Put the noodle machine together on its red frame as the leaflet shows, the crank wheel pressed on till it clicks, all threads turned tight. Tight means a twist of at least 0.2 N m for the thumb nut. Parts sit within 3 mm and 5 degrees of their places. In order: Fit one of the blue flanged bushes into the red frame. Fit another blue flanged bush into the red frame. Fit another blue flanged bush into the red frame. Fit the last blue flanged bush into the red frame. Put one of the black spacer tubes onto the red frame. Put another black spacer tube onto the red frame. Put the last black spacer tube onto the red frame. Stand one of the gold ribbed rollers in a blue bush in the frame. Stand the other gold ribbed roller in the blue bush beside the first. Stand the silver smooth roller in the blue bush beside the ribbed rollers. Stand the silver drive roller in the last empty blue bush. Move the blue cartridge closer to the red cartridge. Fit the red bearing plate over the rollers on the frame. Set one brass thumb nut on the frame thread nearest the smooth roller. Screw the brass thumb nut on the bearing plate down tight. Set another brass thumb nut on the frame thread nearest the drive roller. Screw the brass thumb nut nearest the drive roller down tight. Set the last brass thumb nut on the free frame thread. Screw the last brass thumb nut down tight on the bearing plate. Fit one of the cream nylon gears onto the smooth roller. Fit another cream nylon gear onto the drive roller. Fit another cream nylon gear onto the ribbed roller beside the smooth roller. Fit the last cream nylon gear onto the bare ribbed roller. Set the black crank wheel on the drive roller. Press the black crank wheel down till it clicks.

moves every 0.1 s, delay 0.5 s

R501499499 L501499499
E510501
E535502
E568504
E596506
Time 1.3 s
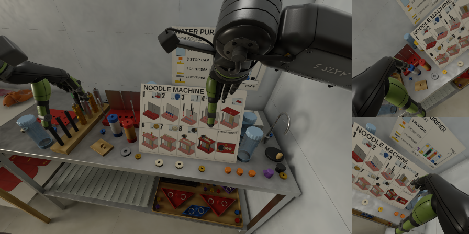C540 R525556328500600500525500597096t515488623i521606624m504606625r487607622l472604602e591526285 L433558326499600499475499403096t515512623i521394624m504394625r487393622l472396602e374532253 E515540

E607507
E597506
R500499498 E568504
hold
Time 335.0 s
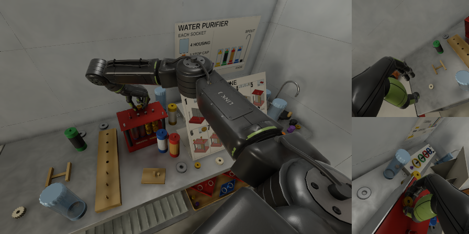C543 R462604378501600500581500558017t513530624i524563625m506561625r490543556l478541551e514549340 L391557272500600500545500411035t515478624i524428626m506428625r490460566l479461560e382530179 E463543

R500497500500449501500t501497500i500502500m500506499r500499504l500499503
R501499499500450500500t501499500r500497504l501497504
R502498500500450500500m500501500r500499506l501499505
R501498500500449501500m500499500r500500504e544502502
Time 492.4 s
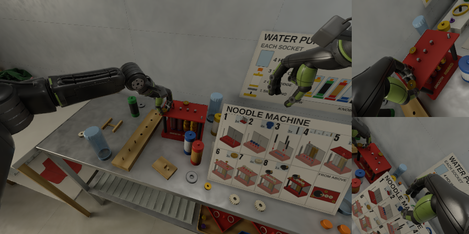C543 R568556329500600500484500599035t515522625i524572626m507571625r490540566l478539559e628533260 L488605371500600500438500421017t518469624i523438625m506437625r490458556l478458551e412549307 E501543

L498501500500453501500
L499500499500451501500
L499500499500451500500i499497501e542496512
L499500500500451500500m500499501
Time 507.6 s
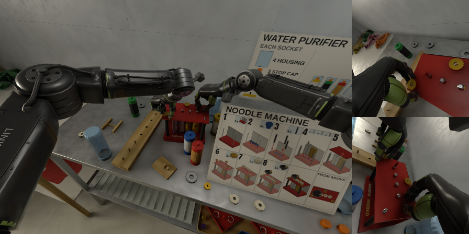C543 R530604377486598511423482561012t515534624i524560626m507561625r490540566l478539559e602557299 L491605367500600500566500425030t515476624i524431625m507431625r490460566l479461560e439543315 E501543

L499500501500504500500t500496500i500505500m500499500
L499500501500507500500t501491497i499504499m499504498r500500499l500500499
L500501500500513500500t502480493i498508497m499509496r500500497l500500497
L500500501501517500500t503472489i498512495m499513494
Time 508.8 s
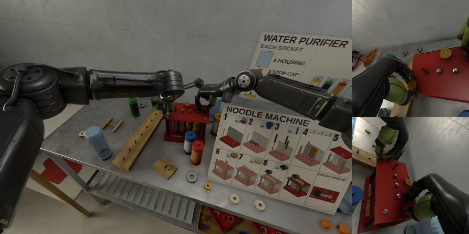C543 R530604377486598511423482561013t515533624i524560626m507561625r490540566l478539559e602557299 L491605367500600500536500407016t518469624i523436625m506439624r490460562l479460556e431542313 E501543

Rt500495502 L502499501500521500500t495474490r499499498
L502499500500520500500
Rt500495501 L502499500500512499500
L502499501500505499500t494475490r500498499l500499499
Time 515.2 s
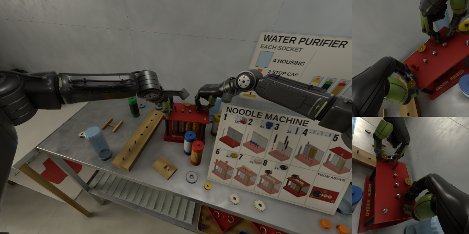C543 R530604377486598511423482561012t515534625i524560626m507561625r490540566l478539559e602557299 L491606367500600500475500403014t523467623i524439625m504437624r490457556l478458551e417543309 E501543

L499500500
hold
Lt499501500i500499500r500500501
Lt496502500i500498500m501499500r500501504l500501501
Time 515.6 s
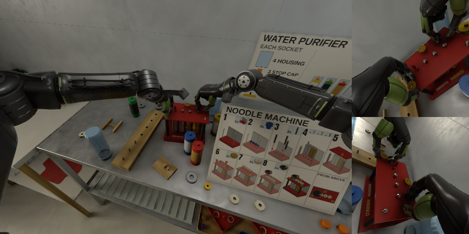C543 R530604377486598511423482561012t515533624i524560626m507561625r490540566l478539559e602557299 L491605367500600500474500403023t523471623i523434625m504432624r490458556l478458551e417543309 E501543

Lt495503501m501498501r500501503l501502505
Rt499495501 L499500500500499500500t495502501m501498501r500501506l500501504
L499500501500496500500l500501503
L499500501500491500500t498501500m501499500r500501503l501502503
L499500501500481500500r500500502l501501503
L500501500500472500500i500499500r500500502l501501502
Rt499496502 L500501500499463500500t499500500l500500502e529496508
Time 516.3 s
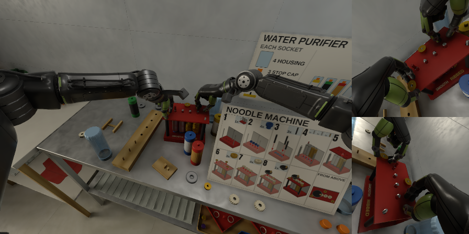C543 R530604377486598511423482561012t515533624i524560626m507561625r490540566l478539559e602557299 L491605367500600500474500403026t519474624i524432625m505433624r490459559l478460553e417543309 E501543

L500500500499458500500r500500502
L500500500500456500500
L500500500500458500500l500499501e540503507
L499501500499474500500
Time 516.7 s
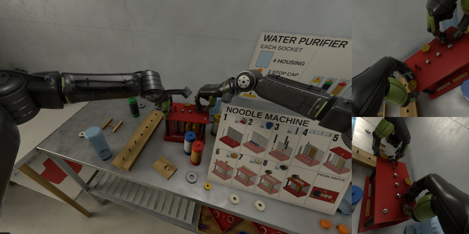C543 R530604377486598511423482561013t515533624i524560626m507561625r490540566l478539559e602557299 L491606367500600500489500401029t516475624i524432625m506431625r490460564l479462557e420543310 E501543

L499500500500490500500
R498515499t498495502
Rt498494502
Lt501495500i500504500m500504500
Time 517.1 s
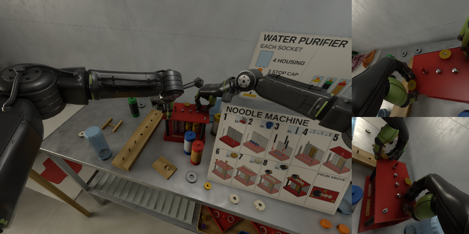C543 R530604377486598511423482561011t515534624i524560626m507561625r490540566l478539559e602557299 L491605368500600500546500411029t515475624i524431625m506431625r490460566l479462559e433543314 E501543

L499500501500502500500t500495500
Lt500495500i500504500m500504500
Rt498494501 L498500501500502500500t500495500i500504500m500505500
L499500501500503500500t500496500i500499500
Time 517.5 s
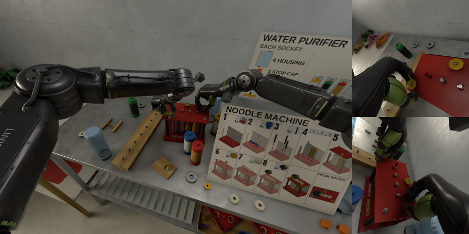C543 R530604377486598511423482561011t515534624i524560626m507561625r490540566l478539559e602557299 L491605367500600501566500425030t515476624i524431625m506431625r490460566l479461560e440543315 E501543

L499500501500505500500t500496498i500502499m500501499
L499500501500507500500t501485495i499507498m500506497r500499498l500500498
Rt498494501 L499500501500512500500t502481493i499510497m499509496r500500497l501500497
L500499501500517500500r500500497
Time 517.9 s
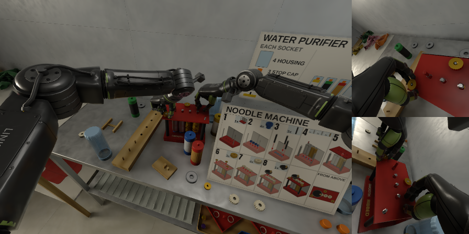C543 R530604377486598511423482561012t515534625i524560626m507561625r490540566l478539559e602557299 L491605367500600501565501424022t515471624i524434625m506435625r490460566l479461560e439543315 E501543

L500499501500520500500t501480494i499509498r500500497l501499497
L500499501500520500500m500508497r500500497e483495496
L500499501500520499500t499478492i498510497m501509496r500500497l500500498
L500499502500520499500t498476490i498512496m501510495r500500497l500500498
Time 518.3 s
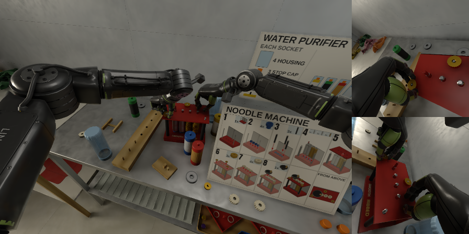C543 R530604377486598511423482561012t515534625i524560626m507561625r490540566l478539559e602557299 L491605367500600500559500419019t515469624i524435625m506436625r490460566l479461559e438543314 E501543

L501499502500521500500t496475490i498513496l500500498
L502499501500521500500t494475490r500499497l500499498
Rt499495501 L502499501500521499500m500510496l500499498
L500499501500520499500t492476490
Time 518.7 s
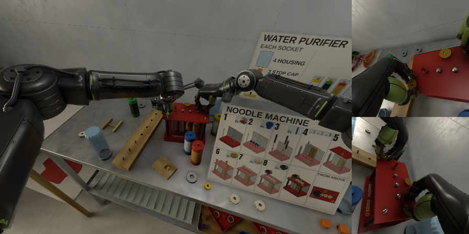C543 R530604377486598511423482561013t515533624i524560626m507561625r490540566l478539559e602557299 L491605367499600500536500407016t519468624i524436625m505438624r490460562l479460556e431542313 E501543

L500499500501520500500t491476490i498511496r499499499l500499499e486500495
Rt498495501 L499499501501519500500
L499499501500512500500
Rt498495502 Lt488477490m501511495r500499499l500500499
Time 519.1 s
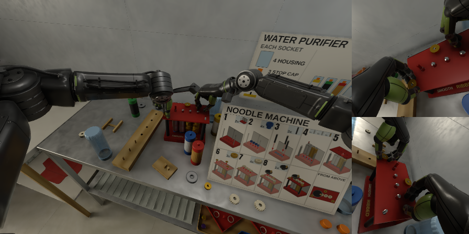C543 R530604377486598511423482561013t515533624i524560626m507561625r490540566l478539559e602557299 L491605367499600500507500400015t522467624i524437625m506438624r490460559l479460553e424542311 E501543

hold
hold
Lt494483494i499507498m500509496r500499500
Rt498495501 Lt496494498i500502499m500503499r499500500
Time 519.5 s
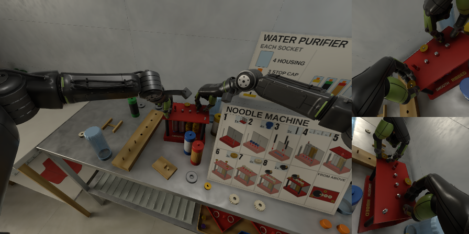C543 R530604377486598511423482561012t515533624i524560626m507561625r490540566l478539559e602557299 L491605367500600501478501402013t522466624i523439624m505438624r490459557l478458552e418543309 E501543

Lt500501500i500499500m500499500r500501500
Lt499503500i500497500m500496500
Lt499504500i500496500m500495500
hold
Lt499502500i500499500
hold
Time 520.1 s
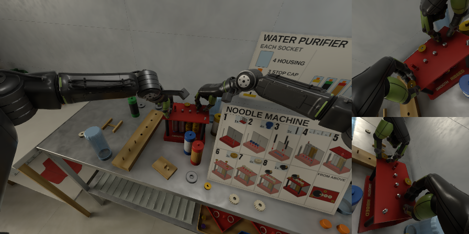C543 R530604377486598511423482561012t515534624i524560626m507561625r490540566l478539559e602557299 L491605367500600500475500403014t524467624i524438625m504438624r490458556l478458551e417543309 E501543

hold
Lt496503500i500499500m501499500r500501502l501501503
Lt494503501i500498501r500501506l500501503
Lt494503501i500498501m501499501r500501505l501502506
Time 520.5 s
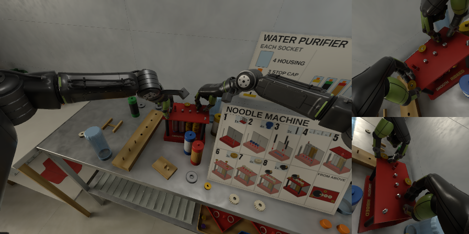C543 R530604377486598511423482561012t515533624i524560626m507561625r490540566l478539559e602557299 L491605367500600500475500403023t523471624i524434625m504433625r490459556l478458551e417543309 E501543

Ll500501504
Lt498501500i500499500r500499504
R499514499t498496501 L499500500500497500500m501500500l500500502
R499513499 L499500500500491500500t499500500
R499512499 L499500500500481500500t499500500r500500502l501500502
R499511499 L499500499500472500500e519496506
